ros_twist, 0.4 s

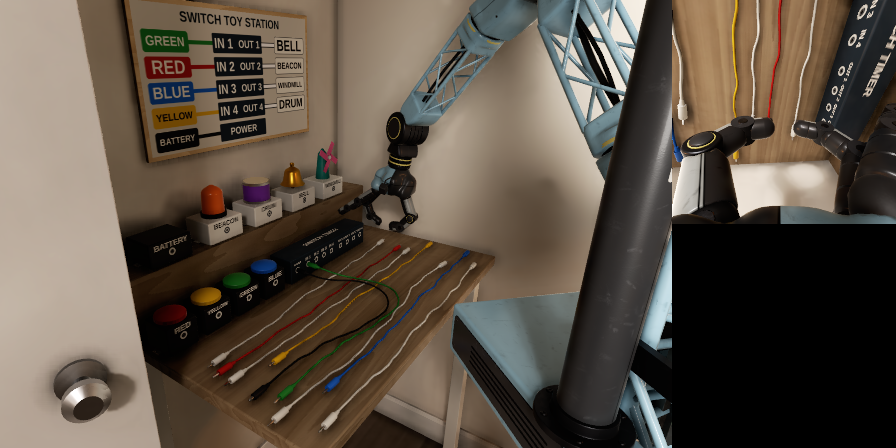R 749 167 94, 11 14 -98, 63 76 18, 23, tips 0 -24 158, 30 124 157, 0 22 160, -30 122 160. Base. Camera -346 504 528, 92 -17 -35, -18 -98 0

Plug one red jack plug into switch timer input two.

twist: {linear: {x: 0.086, y: -0.107, z: -0.046}, angular: {x: -0.11, y: 0.12, z: -0.68}}
gripper: {position: 0.022}
thumb: {thumb_x: 0.000, thumb_y: 0.000, thumb_z: 0.000}
index: {index_x: 0.000, index_y: 0.000, index_z: 0.000}
middle: {middle_x: 0.000, middle_y: 0.000, middle_z: 0.000}
ring: {ring_x: 0.000, ring_y: 0.000, ring_z: 0.000}
cmd_vel: {linear: {x: 0.000, y: 0.000}, angular: {z: 0.000}}
